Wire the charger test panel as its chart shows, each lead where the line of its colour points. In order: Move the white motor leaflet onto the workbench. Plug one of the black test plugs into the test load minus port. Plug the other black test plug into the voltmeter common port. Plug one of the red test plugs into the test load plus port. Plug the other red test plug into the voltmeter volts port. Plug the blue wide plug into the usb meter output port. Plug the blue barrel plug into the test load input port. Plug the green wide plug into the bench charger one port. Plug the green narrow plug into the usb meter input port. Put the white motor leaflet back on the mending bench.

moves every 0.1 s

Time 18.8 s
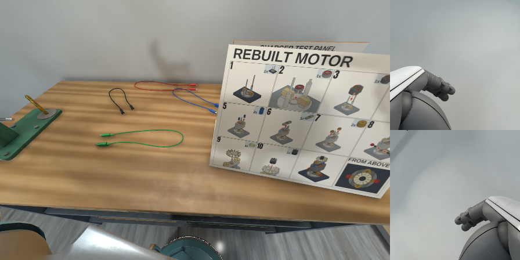C550 R551492300412485545547470583096t515488623i521606624m504606625e621567242 L444483325568514572572507431096t515512623i521394624m504394625e371516254 E516549

hold
R500497499 L500497499
R499491498e493497504 L499491498e499490496
R499483497501500500500e488492503 L499483497501500500500e499481493
R499476497e488485502 L499476497e499472490
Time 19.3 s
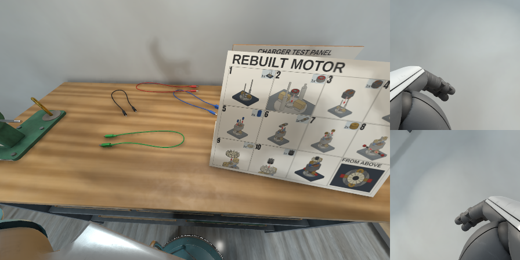C550 R552491301412485545547469583096t515488623i521606624m504606625e619570246 L444483327568513572572508431096t515512623i521394624m504394625e371516254 E516549

R500472499e489480504 L500472498e501467488
R501474501e490479503 L500474500e501468489
R500478500e492482499 L500478500e500472491
R500481500e493484497 L500481501e500475493
R500482501e493484497 L500482501e500476494
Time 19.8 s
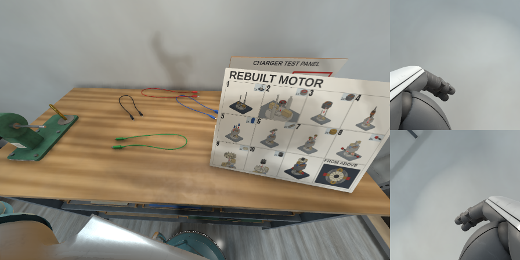C550 R553490306412485545547469582096t515488623i521606624m504606625e616571252 L446481332568514572572507431096t515512623i521394624m504394625e373512254 E516549

R500482501e493484497 L500482501e500476494
R500482501e492484497 L500482501e500475494
R501482502e491485497 L500482501e500475495
R501487502499500500500e490488495 L501486502e499477498
R501494502e492495497 L501494503499500500500e499485500
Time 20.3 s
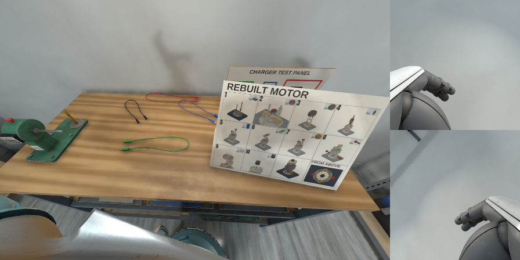C550 R555492311412485545547470583096t515488623i521606624m504606625e613574254 L447483337568513572572507431096t515512623i521394624m504394625e374509256 E516549

Re495500500
R500501502
hold
hold
hold
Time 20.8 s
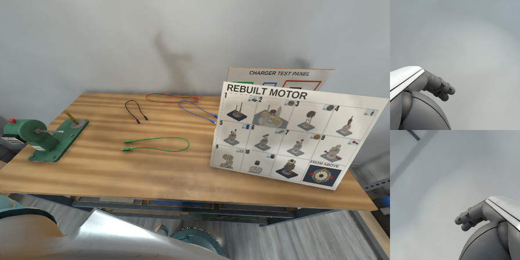C550 R555493312412485545547470583096t515488623i521606624m504606625e611575255 L447484338568514572572507431096t515512623i521394624m504394625e374509256 E516549

Lm500503500
Li498500500m500520498
Li496500500m500547483
Li495500500m502555459
Lm502538455
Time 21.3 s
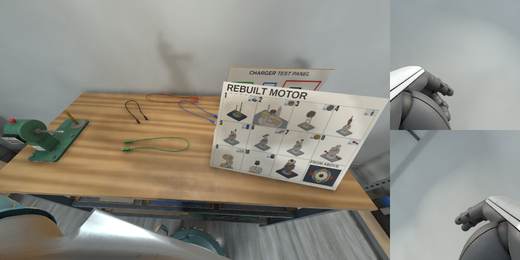C550 R555493312412485545547470583096t515488623i521606624m504606625e611575254 L447484338568514572572507431075t515512623i517395624m505450596e374509256 E516549

Li498500500m502515468
hold
hold
hold
hold
L502502500499501498500
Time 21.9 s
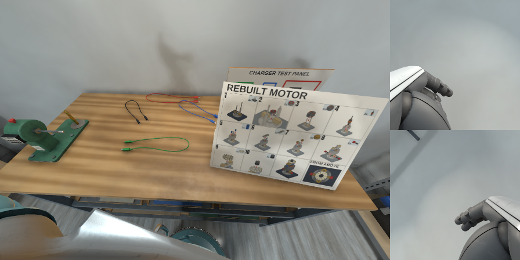C550 R555493312412485545547470583096t515488623i521606624m504606625e611575254 L447484338568514572572507431072t515512623i516395624m506457575e374509256 E516549

L504504500497503495500
L506506499494506491500e498504500
L508508498492507487500e497505499
L510509496491509484500e497507499
L513510495489511481500e497509500
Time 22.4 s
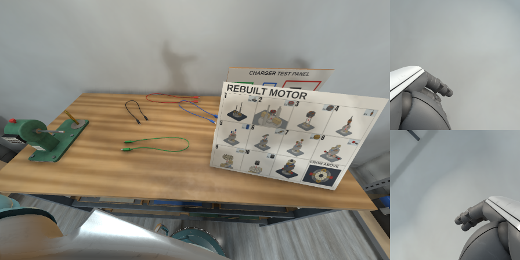C550 R555493312412485545547470583096t515488623i521606624m504606625e611575254 L452488336579506561561482423072t515512623i516394624m506457575e373512257 E516549

L516509494486512477500e496510502
L518508492483514473500e497511504
L519505489481515469500e496513503
L519502486479516466500e496514503
L519497485477517463500e496515505
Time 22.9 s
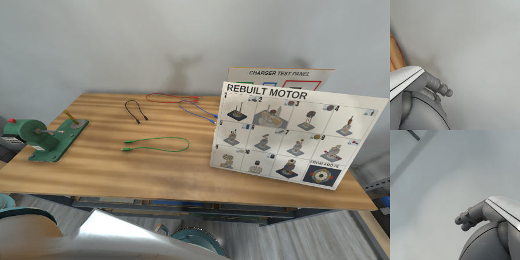C550 R555493312412485545547470583096t515488623i521606624m504606625e611575254 L462490330588475541515433427072t515512623i516394624m506457575e371518258 E516549

L518492484474518460500e497516507
L515487484471519457500e499516509
L511481486468520455500e498517510
L506477489465520454500e499517512
L501475493462521453500e501516514
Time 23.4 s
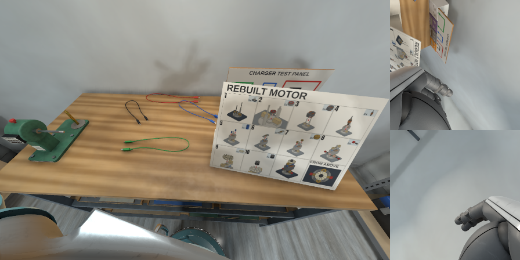C550 R555493312412485545547470583096t515488623i521606624m504606625e611575254 L467479323561433542434427482072t515512623i516394624m506457575e370526262 E516549

L497474499459521452500
L493476506456522452500
L490480513454522453500
L488486520453522454500
L489494527451521455500
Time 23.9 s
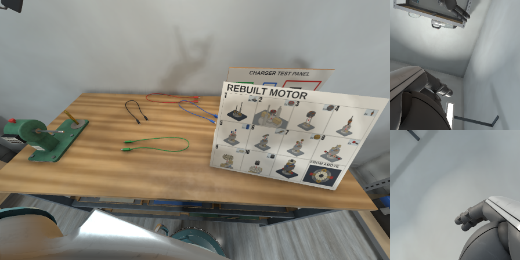C550 R555493312412485545547470583096t515488623i521606624m504606625e611575254 L461469331528447580411519543072t515512623i516394624m506457575e371533270 E516549

L492503532449520456500e507509519
Re499500498 L496514535447519459500e507505519
Re499500500 L502523535447517461500e508503519
Re500501502 L508532533447515464500e509501519
L514541530447513468500e509499518
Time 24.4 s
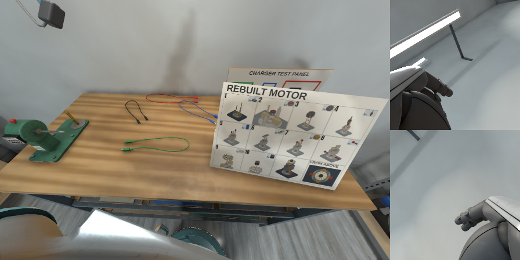C550 R555494312412485545547470583096t515488623i521606624m504606625e611575254 L462483349541514590468595500072t515512623i516394624m506457575e375536281 E516549

L518547523447510472500e509496518
L520552515447506476500e509494517
L521555507449504481500e510493516
L521556500451501485500e509492515
Re500501501 L519554492453498489500e510491513
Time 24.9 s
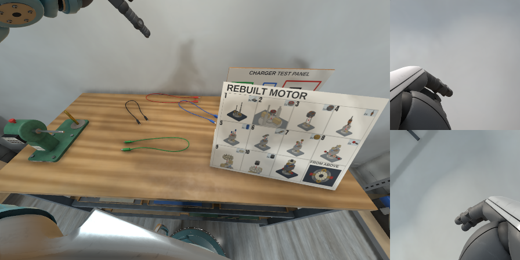C550 R555493312412485545547470583096t515488623i521606624m504606625e611575254 L474513352563562548499562421072t515512623i516394624m506457575e381533289 E516549

L516552485455497493500e509491513
Re500500500 L512549481459495496500e509490511
L508544477463494500500e509490509
Re500500499 L505539475466493502500e509489508
L502534474469493504500e508490507
